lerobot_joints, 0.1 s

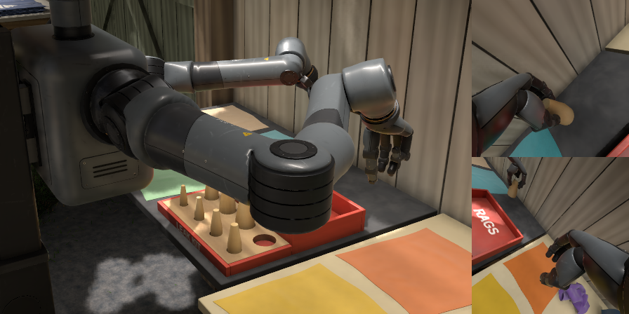R joints 17 88 -17 133 70 -58 34, 518 -259 236, 0 0 -100, 94 35 0, 34, tips 17 21 124, 26 72 125, 6 72 125, -13 40 67. L joints 52 37 -43 78 42 -65 30, 734 160 143, 0 2 -100, -98 20 0, 28, tips 17 -24 124, 26 -70 125, 6 -67 124, -14 -42 56. Torso joints 668. Base. Camera -249 -1027 722, 47 79 -40, 86 -51 0
{"right_j1.pos": 17.3, "right_j2.pos": 88.3, "right_j3.pos": -16.7, "right_j4.pos": 132.9, "right_j5.pos": 69.8, "right_j6.pos": -58.3, "right_j7.pos": 33.7, "right_grip.pos": 36, "right_thumb_x.pos": 17.1, "right_thumb_y.pos": 21.1, "right_thumb_z.pos": 123.6, "right_index_x.pos": 25.8, "right_index_y.pos": 72.1, "right_index_z.pos": 124.7, "right_middle_x.pos": 5.6, "right_middle_y.pos": 72.0, "right_middle_z.pos": 124.8, "right_ring_x.pos": -13.1, "right_ring_y.pos": 40.2, "right_ring_z.pos": 66.6, "left_j1.pos": 51.6, "left_j2.pos": 36.9, "left_j3.pos": -43.1, "left_j4.pos": 78.1, "left_j5.pos": 41.7, "left_j6.pos": -64.6, "left_j7.pos": 29.9, "left_grip.pos": 29, "left_thumb_x.pos": 16.9, "left_thumb_y.pos": -23.7, "left_thumb_z.pos": 123.7, "left_index_x.pos": 25.6, "left_index_y.pos": -69.5, "left_index_z.pos": 124.6, "left_middle_x.pos": 5.6, "left_middle_y.pos": -67.2, "left_middle_z.pos": 124.4, "left_ring_x.pos": -13.5, "left_ring_y.pos": -42.3, "left_ring_z.pos": 56.4, "t1.pos": 667.6, "forward.pos": 0.0, "left.pos": 0.0, "turn_left.pos": 0.0}

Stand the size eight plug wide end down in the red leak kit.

{"right_j1.pos": 17.3, "right_j2.pos": 88.3, "right_j3.pos": -16.7, "right_j4.pos": 132.9, "right_j5.pos": 69.8, "right_j6.pos": -58.3, "right_j7.pos": 33.7, "right_grip.pos": 36, "right_thumb_x.pos": 16.3, "right_thumb_y.pos": 20.5, "right_thumb_z.pos": 123.5, "right_index_x.pos": 25.9, "right_index_y.pos": 72.1, "right_index_z.pos": 124.6, "right_middle_x.pos": 5.6, "right_middle_y.pos": 72.0, "right_middle_z.pos": 124.8, "right_ring_x.pos": -13.3, "right_ring_y.pos": 40.2, "right_ring_z.pos": 66.7, "left_j1.pos": 48.9, "left_j2.pos": 38.9, "left_j3.pos": -42.3, "left_j4.pos": 87.8, "left_j5.pos": 42.0, "left_j6.pos": -68.4, "left_j7.pos": 30.9, "left_grip.pos": 14, "left_thumb_x.pos": 18.0, "left_thumb_y.pos": -33.2, "left_thumb_z.pos": 121.7, "left_index_x.pos": 25.6, "left_index_y.pos": -64.5, "left_index_z.pos": 123.6, "left_middle_x.pos": 5.6, "left_middle_y.pos": -63.4, "left_middle_z.pos": 123.2, "left_ring_x.pos": -13.4, "left_ring_y.pos": -42.4, "left_ring_z.pos": 56.3, "t1.pos": 667.4, "forward.pos": 0.0, "left.pos": 0.0, "turn_left.pos": 0.0}
